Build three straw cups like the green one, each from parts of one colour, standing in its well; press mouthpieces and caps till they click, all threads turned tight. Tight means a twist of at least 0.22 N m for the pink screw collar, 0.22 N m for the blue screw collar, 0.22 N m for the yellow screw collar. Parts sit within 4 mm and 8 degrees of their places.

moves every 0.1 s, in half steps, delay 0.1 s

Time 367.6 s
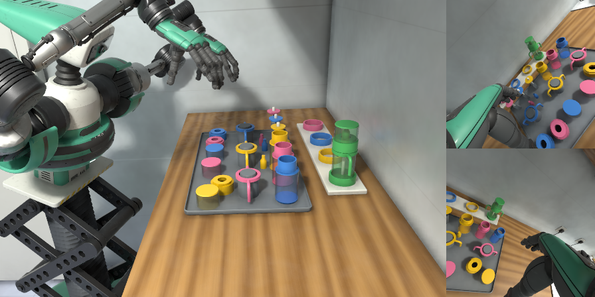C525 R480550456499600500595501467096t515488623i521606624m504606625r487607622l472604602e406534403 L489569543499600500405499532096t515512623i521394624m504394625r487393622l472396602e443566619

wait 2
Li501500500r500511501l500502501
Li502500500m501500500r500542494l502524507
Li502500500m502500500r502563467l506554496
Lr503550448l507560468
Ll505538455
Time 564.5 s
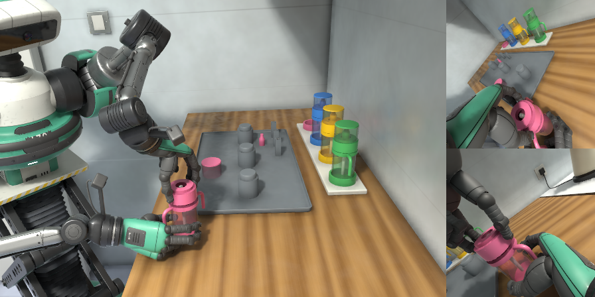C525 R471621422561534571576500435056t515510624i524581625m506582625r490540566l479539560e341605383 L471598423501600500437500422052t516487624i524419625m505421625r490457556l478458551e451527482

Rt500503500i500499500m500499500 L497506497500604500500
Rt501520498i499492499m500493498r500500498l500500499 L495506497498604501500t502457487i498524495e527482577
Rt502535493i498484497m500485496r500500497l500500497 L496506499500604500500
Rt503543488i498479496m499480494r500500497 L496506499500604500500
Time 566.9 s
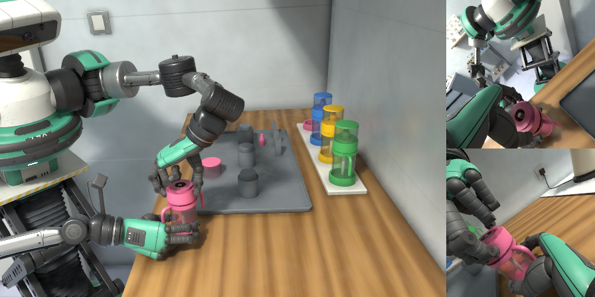C525 R471621422561534571576499435051t515511625i524577625m506577625r490543556l478542551e341605383 L471599423500600499597500476052t514488624i524420625m505421625r490457556l478458551e467554492

hold
hold
Rt503536492i498484497m499485497 L501502504503502501500
L501500502t504470494i498515498m501514497
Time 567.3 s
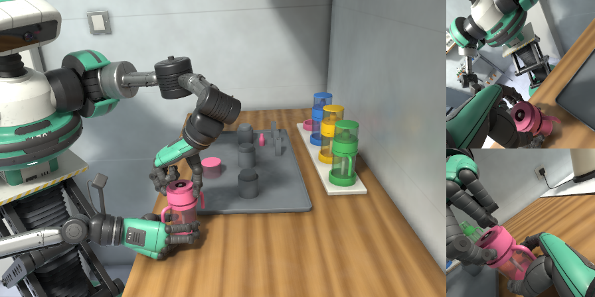C525 R471621422561534571576499435051t516511625i524577625m506577625r490543556l478542551e341605383 L471599423500600499594499467052t514488624i524420625m505421625r490457556l478458551e465554488

L499500503t501490499i499505499m500505499
Lt499500500i500499500m500499500
Lt500501500
L501500502i500498500m500498500
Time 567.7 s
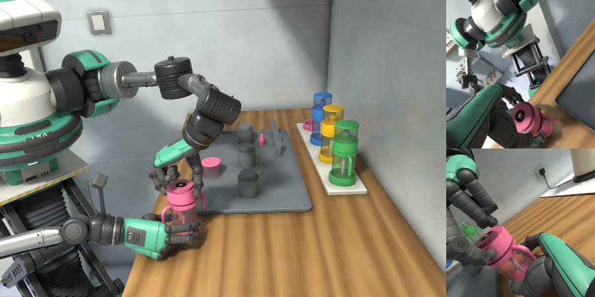C525 R471621422561534571576499435051t515511625i523577625m506577625r490543556l478542551e341605383 L471599424500600500594500466056t513492624i523420625m505421625r490457556l478458551e465554488

Rt503538490i499483496m500484495 Lt501500500i500497500m500497500
Lt502504500i500494500m500494500r500501501l500501501
Rt503540489i499481496m500483495 Lm501493500r500502504l500500503
Rt503543488i498480496m500482495 Lt502501500i500498500m501497500l500501503
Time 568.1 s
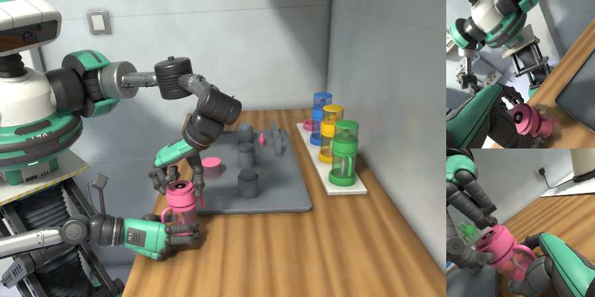C525 R471621422561534571576500435050t516511624i524577625m506577625r490543556l478542551e341605383 L471599424500600500594500466064t514494624i523415625m505416625r490458557l478459552e465554488

Rt503544487i498480495m499481494 Lt501498500r500503504l501503504
Rt503543487 L500500500500496500500t501500500i500497500m500498500r500501505l501502505
Rt503542488i498480496m499482495 L499498498500474500500t500501500i500497500
Rt503541489i498481496 L499498498500450500500t500501500r500499503l500499503
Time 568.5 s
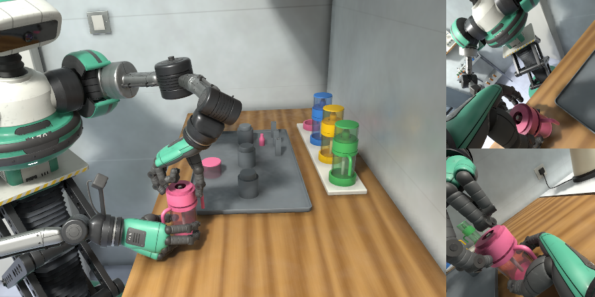C525 R471621422561534571576500435050t516512624i524577625m506577625r490543556l478542551e341605383 L471599424500600500595500469067t515495624i523412625m506413625r490460563l479461557e465554488

Rt503540489m500483495 L500498500500424500500r500500502l500500502e530500574
Rt502538490i498482496m500484496 L500498500500406500500
Rt502536491i498483496m500485496 L500496500498400501500r500500501e528492605
Ri498484497 L500496500498398501500
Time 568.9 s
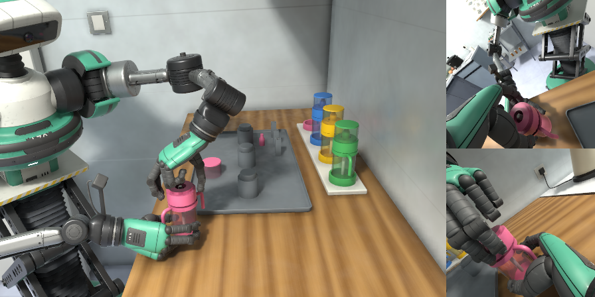C525 R471621422561534571576500435050t515512624i524577625m506577625r490543556l478542551e341605382 L471599423501600501596499527069t515495624i523411625m506411625r490460566l478461560e471555502

Rt502535492 L498498501498398501500e511486599
L498500501498398501500
L500498500498400501500e496472577
L500496500498404501500
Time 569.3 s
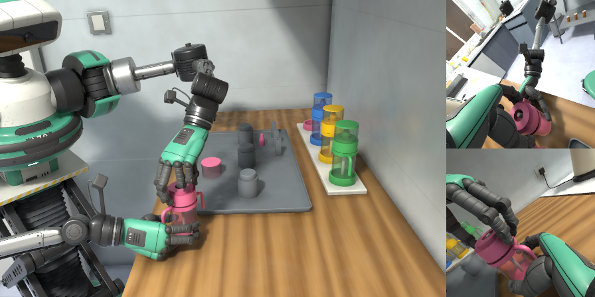C525 R471621422561534571576500435051t515512624i524577625m506577625r490543556l478542551e341605382 L471599423501600501551499586069t515495624i523411625m506411625r490460566l478461560e474552522

L498498501498408501500
Rt502537491i498482496m500484496 L496500501498410501500e486454521
L497500499498412501500
Rt502538490m500483496 L497500499501412502500e493470483
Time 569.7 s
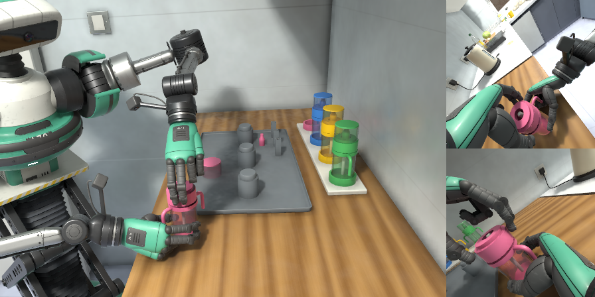C525 R471621422561534571576500435051t515512624i524577625m506577625r490543556l478542551e341605382 L471599424500600500485500599069t515495624i523411625m506411625r490460566l478461560e471543531

L500498500501408502500
L500500500500404500500
L499500498500400500500
L499500498502398499500
